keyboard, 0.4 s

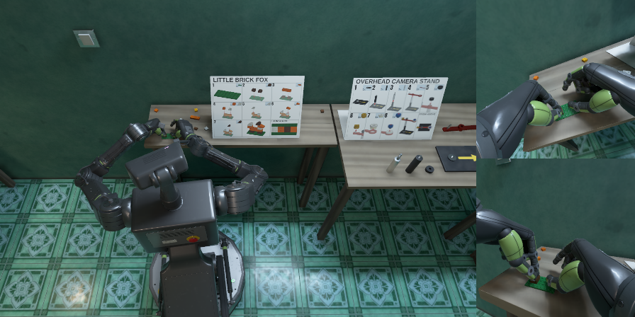R -318 1302 1017, -69 63 34, 0 -47 88, 14, tips 15 26 124, 15 68 125, 6 43 74, -10 40 66, -22 39 60. L -357 1303 991, 32 94 9, 11 6 -99, 0, tips 16 -43 124, 17 -54 126, 6 -45 63, -10 -42 56, -22 -41 51. Base. Camera 2108, 0 84 55, 100 0 0

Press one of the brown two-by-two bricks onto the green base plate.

R> a1 r3 w2 z8 L> a1 r25 w3 i2 l2 z16 thumb -3 41 12 index -6 -43 13 middle 0 3 8 ring 0 1 6 little 0 2 4
